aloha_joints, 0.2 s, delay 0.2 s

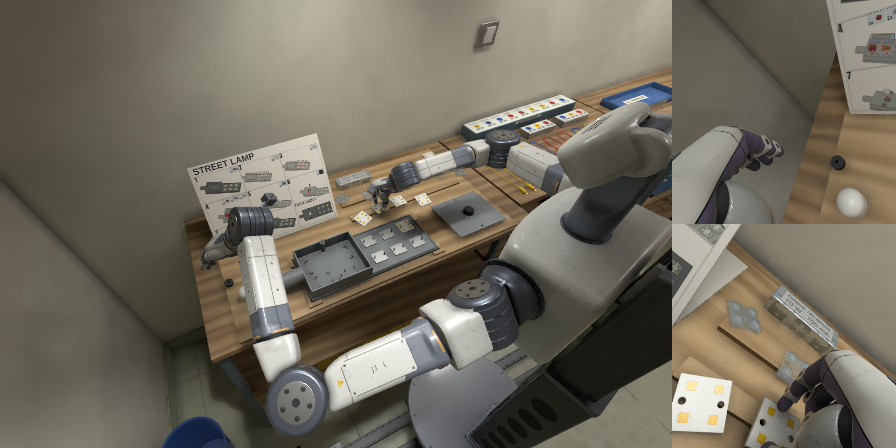R joints 80 20 -90 95 -137 86 -91, 598 -27 50, 0 0 -100, 98 -20 0, 17, tips 16 24 124, 16 69 125, 7 43 64, -10 41 58, -22 41 52. L joints 52 74 -31 100 55 -89 47, 543 512 202, 0 0 -100, -83 -55 0, 96, tips 15 12 123, 21 -106 124, 4 -106 125, -13 -107 122, -28 -104 102. Torso joints 641. Base. Camera -17 581 854, 57 -39 -72, -59 -80 -4
[0.908, 1.286, -0.535, 1.750, 0.953, -1.559, 0.827, 1.00, 0.015, 0.012, 0.123, 0.021, -0.106, 0.124, 0.004, -0.106, 0.125, -0.013, -0.107, 0.122, -0.028, -0.104, 0.102, 1.390, 0.352, -1.568, 1.661, -2.394, 1.504, -1.586, 0.18, 0.016, 0.024, 0.124, 0.016, 0.069, 0.125, 0.007, 0.043, 0.064, -0.010, 0.041, 0.058, -0.022, 0.041, 0.052, 0.641, 0.000, 0.000, 0.000]

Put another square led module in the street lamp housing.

[0.904, 1.288, -0.535, 1.751, 0.953, -1.556, 0.828, 1.00, 0.015, 0.012, 0.123, 0.021, -0.106, 0.124, 0.004, -0.106, 0.125, -0.013, -0.107, 0.122, -0.028, -0.104, 0.102, 1.424, 0.189, -1.560, 1.806, -2.355, 1.729, -1.365, 0.03, 0.017, 0.043, 0.119, 0.018, 0.050, 0.119, 0.007, 0.044, 0.063, -0.010, 0.042, 0.056, -0.022, 0.041, 0.051, 0.642, 0.000, 0.000, 0.000]
